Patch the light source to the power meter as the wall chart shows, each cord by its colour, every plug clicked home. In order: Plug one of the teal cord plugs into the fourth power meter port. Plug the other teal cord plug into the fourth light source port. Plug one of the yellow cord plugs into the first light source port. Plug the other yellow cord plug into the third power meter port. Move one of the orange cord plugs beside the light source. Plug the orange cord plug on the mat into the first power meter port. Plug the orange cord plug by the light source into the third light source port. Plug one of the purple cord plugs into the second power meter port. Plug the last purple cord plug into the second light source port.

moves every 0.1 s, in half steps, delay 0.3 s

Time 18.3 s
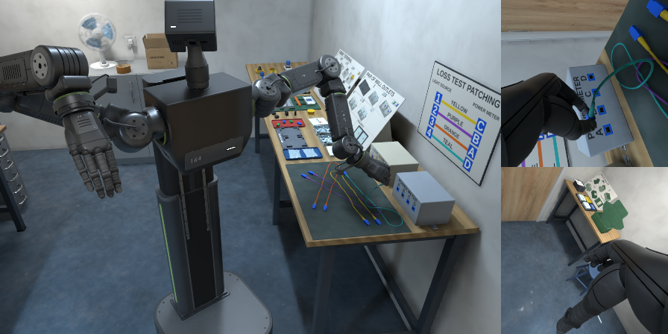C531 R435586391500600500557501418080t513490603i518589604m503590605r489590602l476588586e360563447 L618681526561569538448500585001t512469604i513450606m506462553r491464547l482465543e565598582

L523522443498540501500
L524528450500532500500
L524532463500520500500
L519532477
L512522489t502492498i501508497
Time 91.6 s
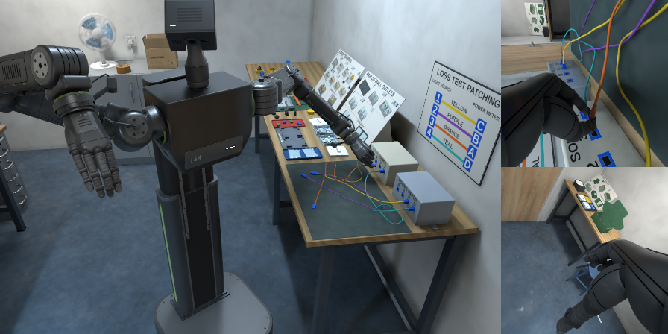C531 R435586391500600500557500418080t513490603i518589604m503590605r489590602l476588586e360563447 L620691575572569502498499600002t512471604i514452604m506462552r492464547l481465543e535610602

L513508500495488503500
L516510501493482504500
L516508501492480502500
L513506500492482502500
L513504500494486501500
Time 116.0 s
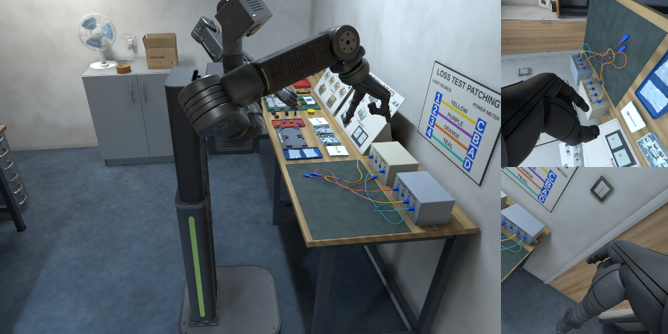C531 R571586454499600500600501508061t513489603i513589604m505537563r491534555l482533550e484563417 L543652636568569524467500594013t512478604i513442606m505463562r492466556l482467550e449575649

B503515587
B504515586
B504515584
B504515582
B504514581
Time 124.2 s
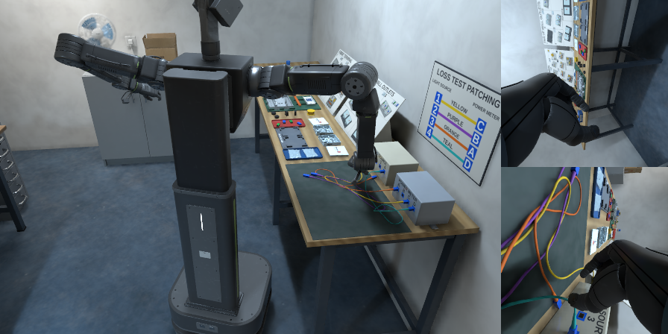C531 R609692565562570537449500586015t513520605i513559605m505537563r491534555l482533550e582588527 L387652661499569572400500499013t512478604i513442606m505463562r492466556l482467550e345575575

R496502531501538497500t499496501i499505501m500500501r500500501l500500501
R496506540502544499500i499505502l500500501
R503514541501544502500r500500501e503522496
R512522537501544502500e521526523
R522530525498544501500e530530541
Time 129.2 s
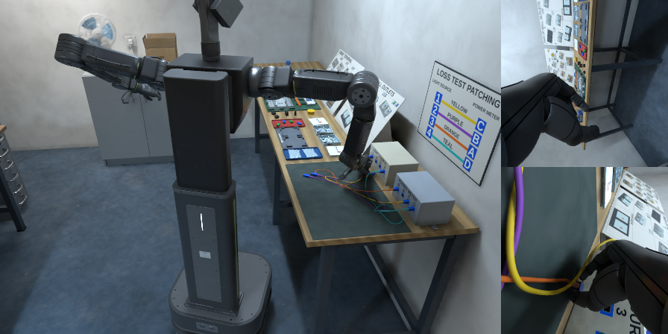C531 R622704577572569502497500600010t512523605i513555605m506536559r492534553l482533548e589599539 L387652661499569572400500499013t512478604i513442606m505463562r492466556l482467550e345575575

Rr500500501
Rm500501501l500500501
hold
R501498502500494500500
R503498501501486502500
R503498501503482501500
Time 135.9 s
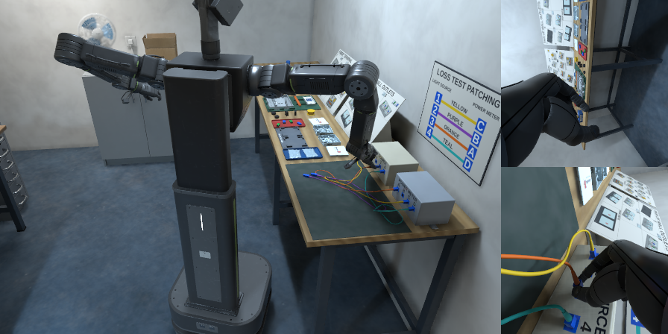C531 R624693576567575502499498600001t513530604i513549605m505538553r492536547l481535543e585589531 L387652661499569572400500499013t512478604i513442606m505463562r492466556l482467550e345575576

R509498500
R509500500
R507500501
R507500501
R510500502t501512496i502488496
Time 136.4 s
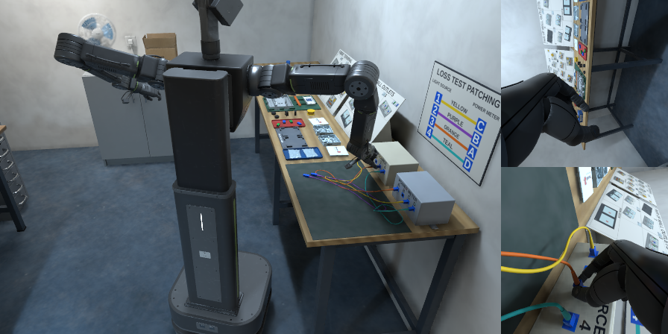C531 R625693576567574501500498600001t513530604i513549605m505538553r492536547l481535543e585589532 L387652661499569572400500499013t512478604i513442606m505463562r492466556l482467550e345575576

Rt501514495i502486495
Rt501516494i503484494
Rt501519492i503482492
Rt501521491i504480491
Rt501523490i501478489
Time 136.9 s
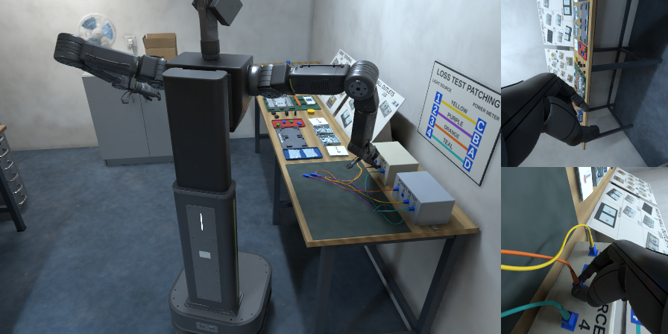C531 R626693576567574501500499600001t514530604i513549605m505538553r492536547l481535543e585590532 L387652661499569572400500499013t512478604i513442606m505463562r492466556l482467550e345575576

hold
R506500499t503529485i505472484
R508500498t504531484i506471483
R513502498t504531483i506470482
R515502499
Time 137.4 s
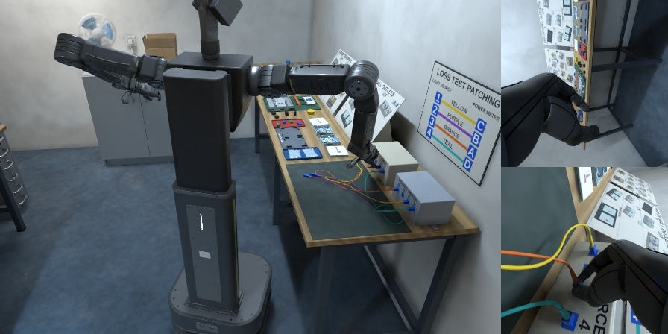C531 R626693576567574501500498600000t513531604i514549605m505538553r492536547l481535543e585590532 L387652661499569572400500499013t512478604i513442606m505463562r492466556l482467550e345575576

R519502497
R521502498
R523504497t501530484
R526504498
R526504498
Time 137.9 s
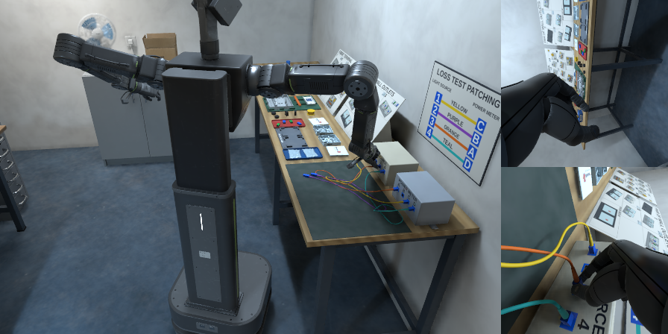C531 R627693576567574502499498600000t515532604i514549605m505538553r492536547l481535543e585590532 L386652661499569572400500499013t512478604i513442606m505463562r492466556l482467550e345575576

hold
hold
hold
hold
R519506497t501529485i506471484
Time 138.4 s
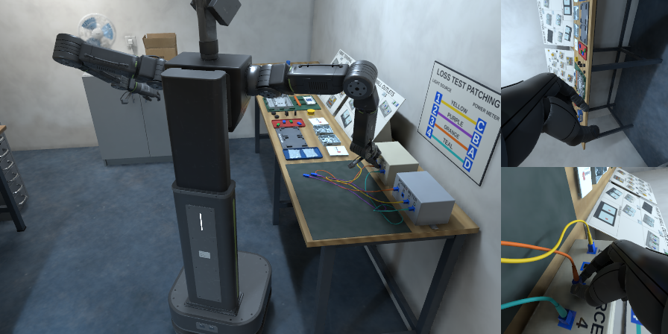C531 R627693576567575502499499600000t516532604i514549605m505538553r492536547l481535543e586590532 L386652661499569572400501499013t512478604i513442606m505463562r492466556l482467550e345575576

R513504498t500515494i502485494
R506502499t499500500i500499500
R500502500t499499500i500501500
R494500501t499498500i500501500
R486502503t500498500i500501500
R479502502t500497500i500502500
R476504501i500502499
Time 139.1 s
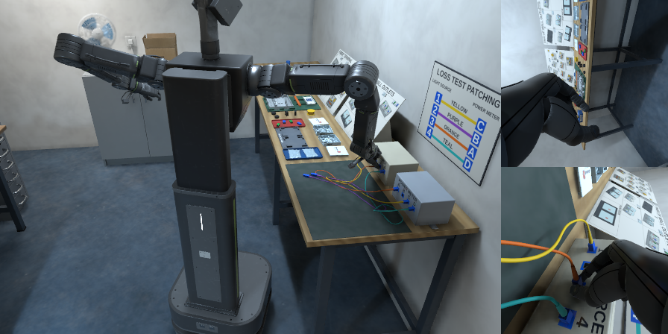C531 R628693576567574501500498600002t516530604i513551606m505538553r492536547l481535543e586590532 L387652661499569572400500499013t512478604i513442606m505463562r492466556l482467550e345575576

R479504502i500501500
R485502501t500499500m500500501r500500501l500500501
Rt499499500m500498503r500499504l500499503
Rt498498500i499500500m500497505r500499503
R500500500t497499500m500500504r500498505l501499503
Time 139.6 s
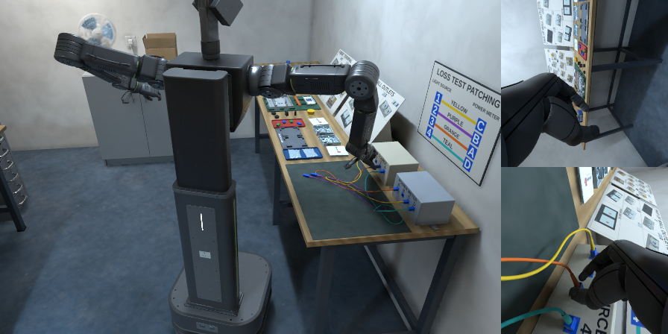C531 R624694577567574501500498600007t516526604i513553605m505538553r492536547l481535543e586590532 L387652661499569572400500499013t512478604i513442606m505463562r492466556l482467550e345575576

Rm500500503r500500503
Rt498502500i500496500m500501505r500499505l501499504
R501502502t500504500i501494500
R503504501t500504500i501494500l500499503
Rt500504501i501494500
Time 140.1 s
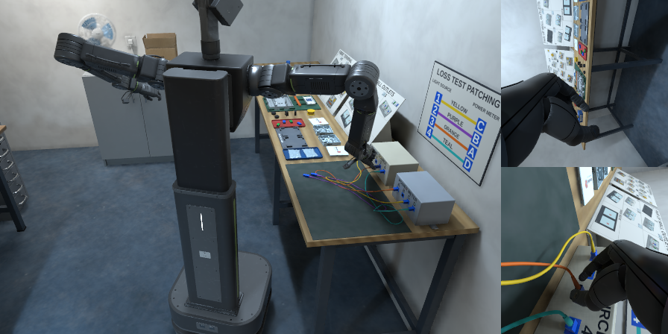C531 R623694577567574501500498600007t513525604i513554606m505536558r492534552l482534547e586590532 L387652661499569572400500499013t512478604i513442606m505463562r492466556l482467550e345575576

Rt500498500i501494499
R501500502t500502499i501496498
Rt500509497i501492497m500500499r500500498l500500499
R502498499t501515495i502488495m500500497l501500498
R501494497t501516495i502488495r500500497
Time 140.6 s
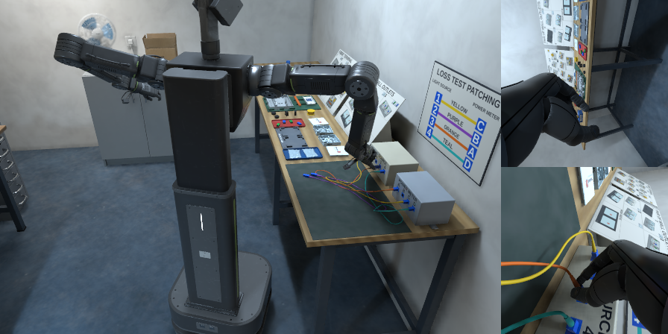C531 R623694577567574501500498600002t513527605i514546606m505537562r492534556l482533550e586590533 L387652661499569572400500499013t512478604i513442606m505463562r492466556l482467550e345575576

R504494498i502487495m500500497l501501498
R508494498m500500497r500500498l501500498
R511496499r500500498
R513498500t501515494i502487494m500500497r500500498l500500498
R517500498
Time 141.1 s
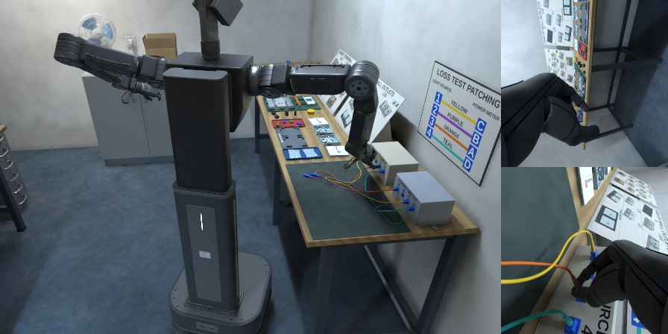C531 R623694577567574501500499600000t514530604i515545605m505537559r492534553l483533548e586590533 L387652661499569572400500499013t512478604i513442606m505463562r492466556l482467550e345575576

R520502499t500514495m500500498r500500498l500500498
Rm500500498r500500498l500500498
hold
hold
R517502503i499487495m500501499r500501499l500501499
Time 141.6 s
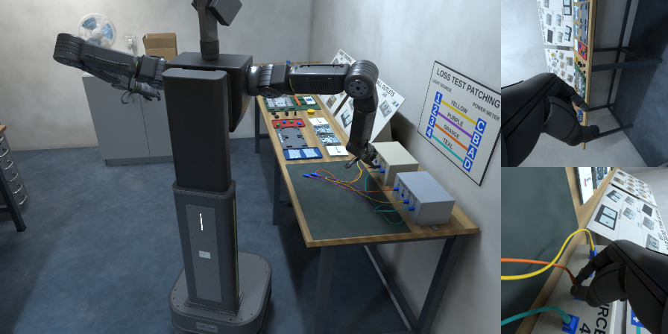C531 R624693576567575501500499600000t515530604i517544605m505537555r492533550l482533545e586589532 L386652661499569572400500499013t512478604i513442606m505463562r492466556l482467550e345575576

R520502503e498506496
R521502502
R525502501i502486494r499501499l500501500
R522504500
R525504501
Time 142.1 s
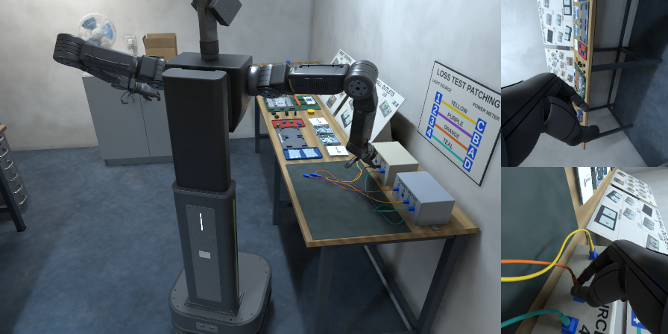C531 R625693577567574501500499600000t514530604i514544605m505538553r492534548l482534543e586590532 L386652661499569572400500499013t512478604i513442606m505463562r492466556l482467550e345575576

hold
hold
hold
R509506500
R500506500
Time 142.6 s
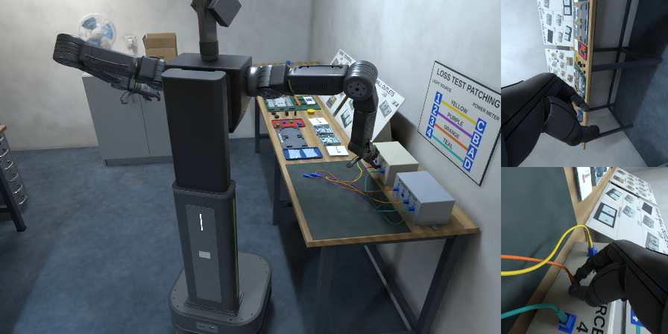C531 R626693577567574501500499600000t518529604i521543605m505538553r491535547l482535543e585590532 L386652661499569572400501499013t512478604i513442606m505463562r492466556l482467550e345575575

R495506498
R491504500
R493502499
Rt501515495i496488494r500501499
hold
R496498502t503514495
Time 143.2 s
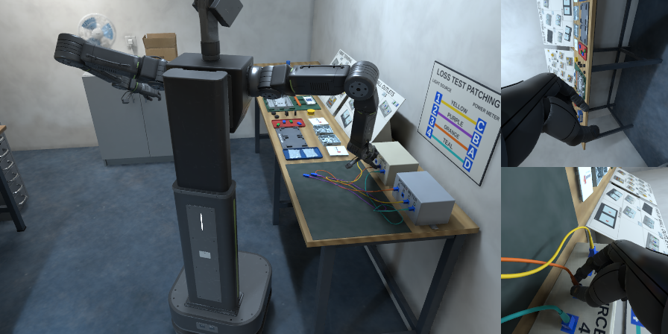C531 R625693577567574501500498600000t515530604i521543605m505538553r491535547l482535543e585590532 L387652661499569572400500499013t512478604i513442606m505463562r492466556l482467550e345575575

hold
Rt505514495
Rt504511496i494492496
R498498501t501504499i496497499
R499498503t500499500i501500500
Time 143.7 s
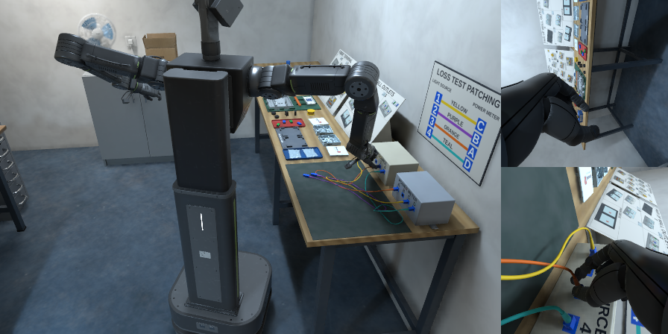C531 R625693577567574501500498600000t513530604i522541604m505538553r491536547l482535543e585590532 L387652661499569572400500499013t512478604i513442606m505463562r492466556l482467550e345575575

R501498502t500499500i504499499
Rt501498500i503500499
R498492501t501498500i502502500
R493482499t500494500i500509501m500499503r500500501l500500501
R481468498500494500500t500490500i497513501m500500505r500499503l501498503
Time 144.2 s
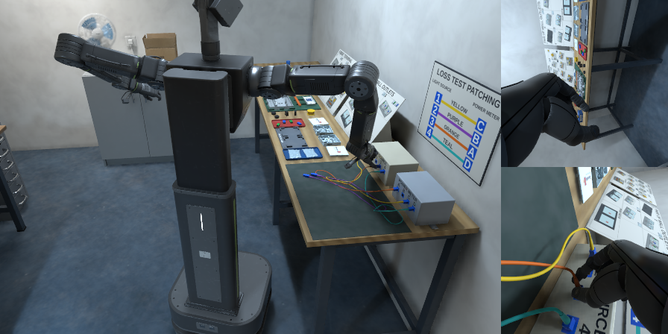C531 R625693577567574501500498600000t513528604i522543605m505538553r491536547l482535543e585590532 L387652661499569572400500499013t512478604i513442606m505463562r492466556l482467550e345575575

R470460498501486497500t500494500i494512501m500500505r500497504l501498505
R460460496501468497500t500498500i494507500m500500505r500499505l500499503
R453468492501452497500i494503500m500499504
R448476491499438498500m500499503r500500503l500500501
R444480491499432498500i497500500m500500502l501499502
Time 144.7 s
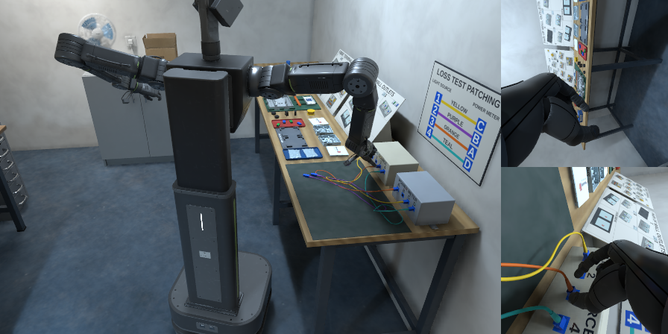C531 R622689577567574503497499600014t513520604i520555606m505538557r491534550l482533546e583586529 L387652661499569572400500499013t512478604i513442606m505463562r492466556l482467550e345575575

R441484490500428500500r500500502
R439488491500428500500
R437492492500428500500i499500500r500500501
R438494493500428500500l500501501
R438496493500426500500
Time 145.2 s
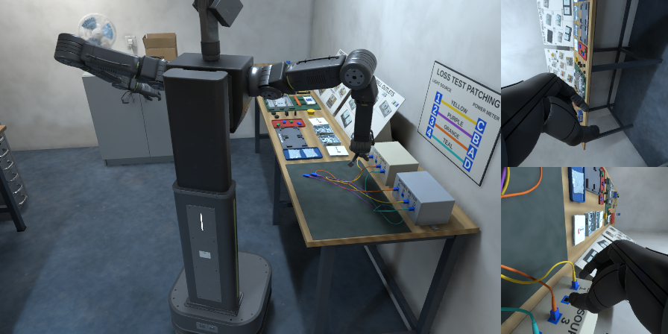C531 R611683576562572531455499590014t513521604i513558606m505537562r491534554l482532549e580579528 L387652661499569572400500499013t512478604i513442606m505463562r492466556l482467550e345575575

R438498493501426502500
R439500495500426500500
R439500495500428500500
R441502494500428500500
R442504496501428502500
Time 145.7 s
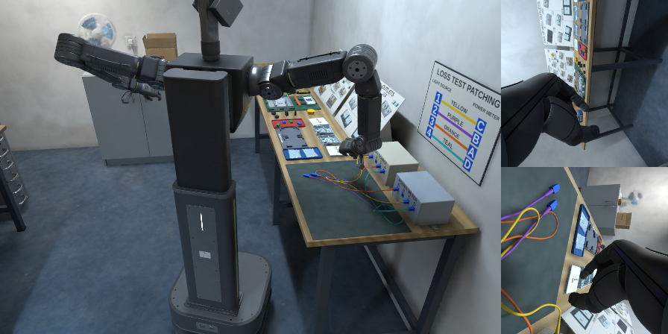C531 R597681576537572559416500554014t513521604i513558606m505537562r492534555l482533550e583577535 L387652661499569572400500499013t512478604i513442606m505463562r492466556l482467550e345575575

R443508498501428502500
R443510498503428501500
R444510500503428501500
R445512499502428499500
R446514501500428500500
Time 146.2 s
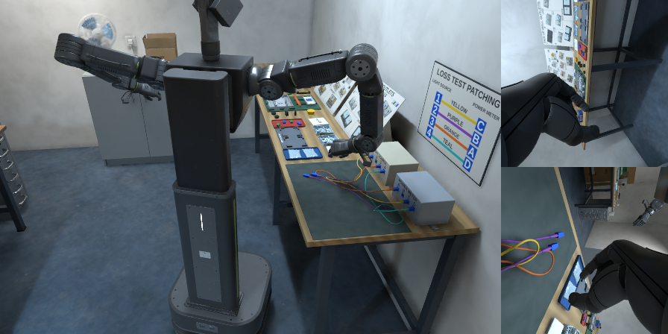C531 R583682575502571570400500503014t513521604i513558606m505537562r492534555l482533550e586578540 L387652661499569572400500499013t512478604i513442606m505463562r492466556l482467550e345575575

R447516502500430500500
R450520503501430502500
R454522503503430501500
R462524504503434501500
R468526503500442500500
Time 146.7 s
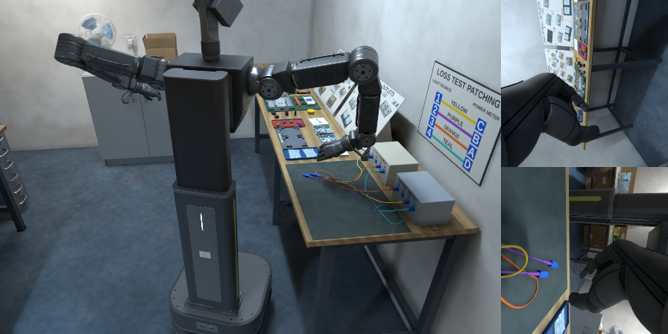C531 R569684575465571562413500451014t513521604i513558606m505537562r492534555l482533550e589582545 L387652661499569572400500499013t512478604i513442606m505463562r492466556l482467550e345575575

R472534503500456500500
R476538501500472500500
R485530501500486500500
hold
hold
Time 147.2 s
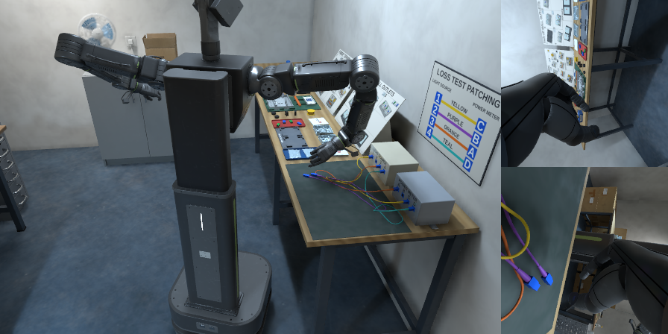C531 R560690575440569540444500417014t513521604i513558606m505537562r492534555l482533550e592591549 L387652661499569572400500499013t512478604i513442606m505463562r492466556l482467550e345575575

hold
hold
R496512500500498500500
R491524500500496500500
R489534501500496500500
R489536501500496500500
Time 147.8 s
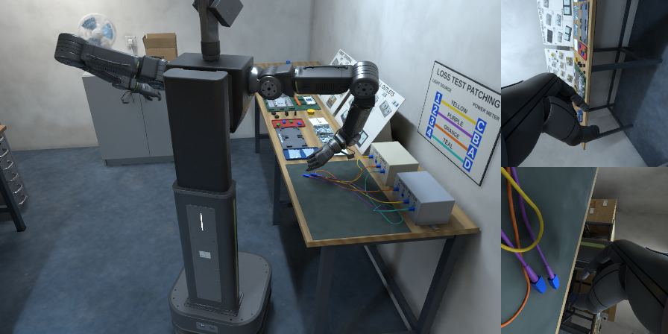C531 R558694575438569536450500414014t513521604i513558606m505537562r492534555l482533550e592595550 L387652661499569572400500499013t512478604i513442606m505463562r492466556l482467550e345575575

R492534502501494497500
R494528501
R498522501
R504516498500498500500
R507510496
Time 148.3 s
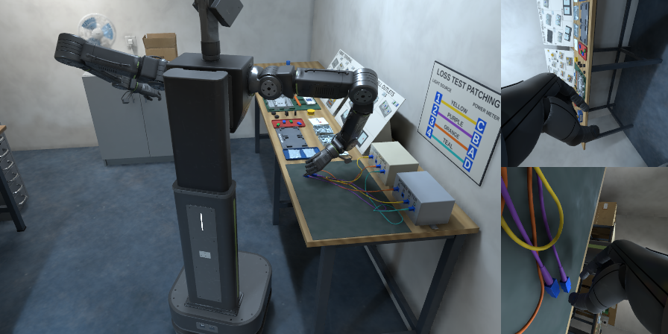C531 R557700575437569534453500412014t513521604i513558606m505537562r492534555l482533550e593602551 L387652661499569572400500499013t512478604i513442606m505463562r492466556l482467550e345575575

R511504495
hold
R505500497
hold
hold
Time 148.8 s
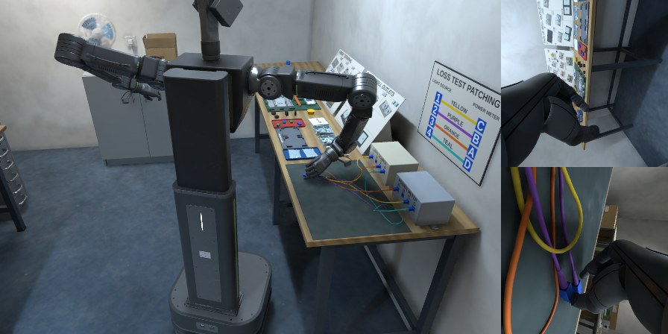C531 R557704575436569533454500411014t513521604i512558606m505537562r492534555l482533550e593605551 L387652661499569572400500499013t512478604i513442606m505463562r492466556l482467550e345575575

Ri500500499
Rt500503500i500496499
R501500502500502500500t500505500i500494500
R503500501i500496500
Rt500504500i500496500
Rt500504500i501494500
R500500500t500504500
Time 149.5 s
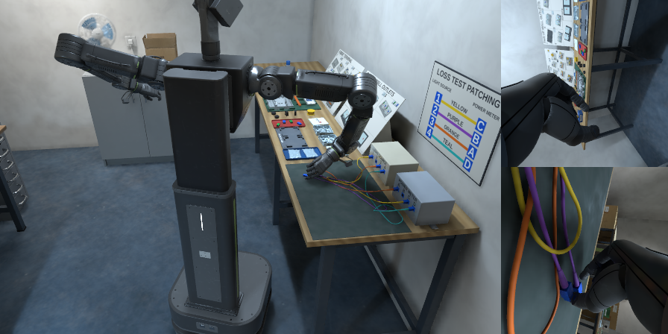C531 R558704575436570533454500411010t512523604i513555605m505537562r492534555l482533550e593605551 L387652661499569572400500499013t512478604i513442606m505463562r492466556l482467550e345575575

Rt500504500i501494500
Rt500505500i501493500
Rt501502499i501495498
Rt501507497i502491496m500500499r500500499l500500499
Rt501511495i502487494m500500497r500500497l500500498
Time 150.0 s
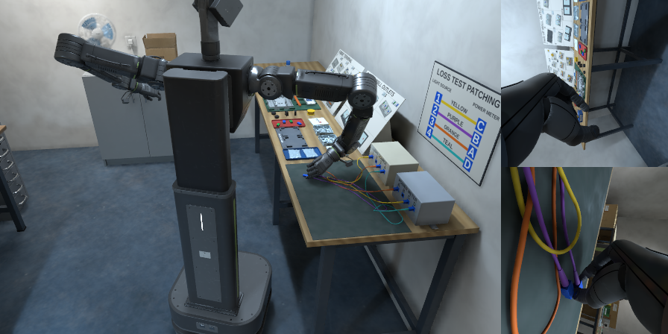C531 R558704575436569534453500412003t512528605i513550606m505537562r492534555l482533550e593605551 L387652661499569572400500499013t512478604i513442606m505463562r492466556l482467550e345575575

Rt501512496l501500498
Rt501510497i502490497m500500497l501500498
Rt501511497i502489496m500500497r500500498l501501498
R500498500i502488496r500500498
R502486499m500500497r500500498l500500498
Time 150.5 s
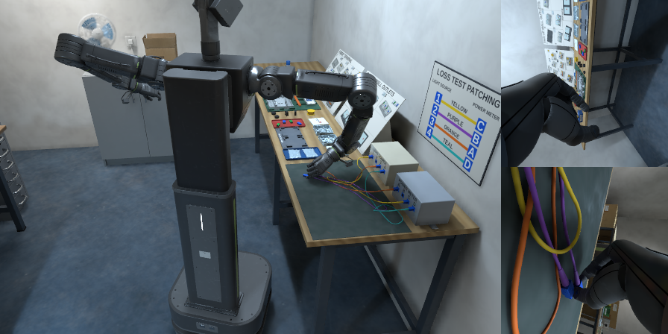C531 R558704575436569534453500412001t512529604i513548605m506537560r492534553l482533548e593605551 L387652661499569572400500499013t512478604i513442606m505463562r492466556l482467550e345575575

R503472496500504500500t501509497i501490496r500500498l500500498
R508456489500518500500t501506498i501494498m500500498r500500498
R515448481500536500500t501505498i501495498r500501499
R524444472500554500500t501507498i501494498l500501499
R533444463500564500500t501508498i501492498r500501499
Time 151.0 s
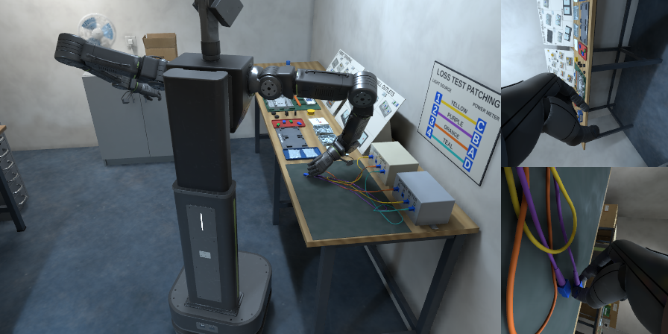C531 R559702575437570534453500412001t512529604i513548606m506537556r492534550l482534546e593603551 L387652661499569572400500499013t512478604i513442606m505463562r492466556l482467550e345575575

R541448457500570500500t501509497i501491497m500500499l500501499
R546454454500572500500t501510497i502490496r500501499e481444472
R550460452501572502500t501511497i502488496m500500498r500501499l500500499
R550466449501572502500t501508498i501492497
R552470448500572500500t501505499i501495499m499500500
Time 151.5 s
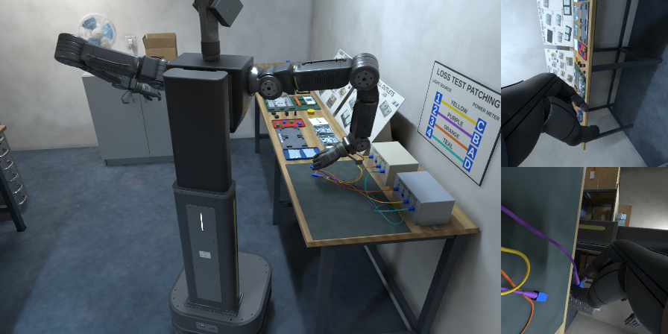C531 R565690569454570555423500436001t513529604i513549606m506537555r492535549l482535544e591586548 L387652661499569572400500499013t512478604i513442606m505463562r492466556l482467550e345575575

R555474449500572500500m500500502r500500501l501500501
R558478450500572500500t501506498i501494498
R559482449502570499500t501507498i501492497
R559484449502570499500t501508498i501491497
R559488449500572500500t501510497i501490497m500500499r500500499l500500499
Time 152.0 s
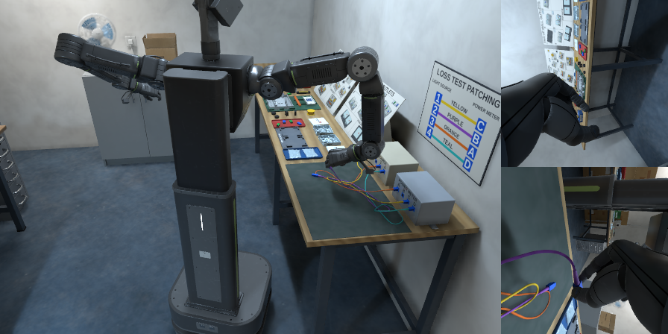C531 R577683559489570571401500485002t513529604i514549606m505537554r492536548l482535543e587580542 L387652661499569572400500499013t512478604i513442606m505463562r492466556l482467550e345575575

R562490450499572498500t501511496i501490496m500500498e490508471
R562494450499572498500i502489496e481506454
R564498449499572498500r499501499e469502435
R563500452500572500500e458498423
R564504454500572500500e447500415
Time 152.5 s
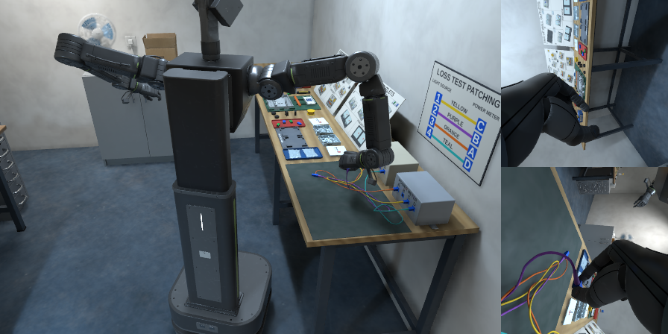C531 R591680548527570567407500538001t513529604i513548606m506537554r492535548l482535544e586581538 L387652661499569572400500499013t512478604i513442606m505463562r492466556l482467550e345575575

R562510455500572500500e448506421
R563516456500572500500
R564520458500572500500e462514448
R560524465500566500500e457518446
R555526472499558498500e452526441
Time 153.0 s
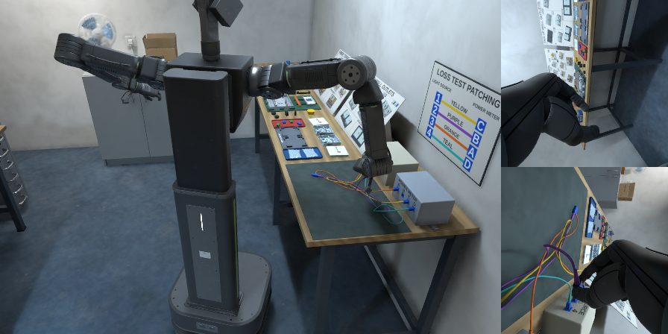C531 R607680536557569543440500580001t513529604i514548606m506537553r491536547l482535543e577581522 L387652661499569572400500499013t512478604i513442606m505463562r492466556l482467550e345575575

R549532477497542499500e445542436
R545536479497528499500e446560438
R537540485e450570447
R529540490e463568463
R516528496e477550478
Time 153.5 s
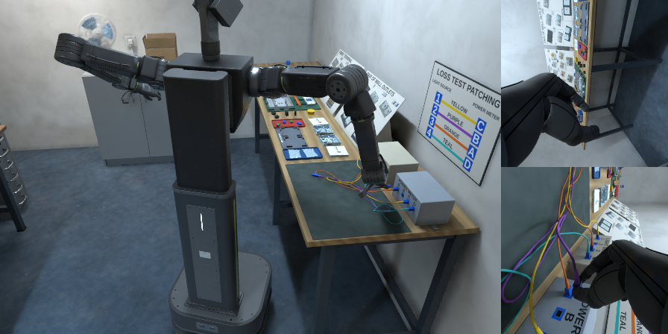C531 R620686528571569513482499598001t513529604i514548606m506537553r491536547l482535543e568586510 L387652661499569572400500499013t512478604i513442606m505463562r492466556l482467550e345575575

hold
Rt501509498i501490497
R501498502t501505499i501494498
Rt501504499i501495498m500500501r500499501l500500501
Rm500500502r500499502
